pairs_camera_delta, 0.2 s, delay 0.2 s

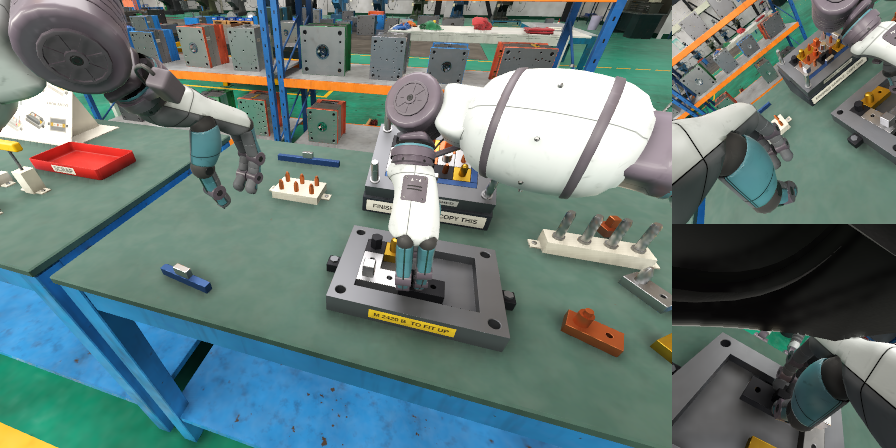R 122 77 496, 5 81 58, -28 57 -77, 12, tips 22 41 153, 34 73 155, 9 73 154. L -161 -56 485, 0 79 61, -45 54 -71, 28, tips 21 -34 153, 34 -83 154, 9 -82 154. Base. Camera 424, 0 -79 -61

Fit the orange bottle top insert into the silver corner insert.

R: position x=+2 y=-17 z=-14 rotation rx=+0.0 ry=+0.8 rz=+0.6 grip=+14 thumb thumb_x=+0 thumb_y=-8 thumb_z=+0 index index_x=+0 index_y=+9 index_z=+0 middle middle_x=+0 middle_y=+9 middle_z=+0 | L: position x=+0 y=+0 z=+0 grip=-1 thumb thumb_x=+0 thumb_y=+0 thumb_z=+0 index index_x=+0 index_y=+0 index_z=+0 middle middle_x=+0 middle_y=+0 middle_z=+0 | base forward=+0 left=+0 turn_left=+0.0
